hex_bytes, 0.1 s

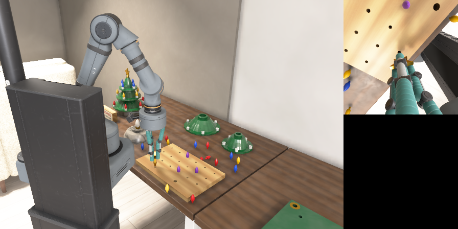R -62 592 912, 1 100 0, 53 0 -85, 15. Base. Camera 664, 1 41 91, 100 -1 0

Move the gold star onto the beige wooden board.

8058018167F1806800EB5800800800
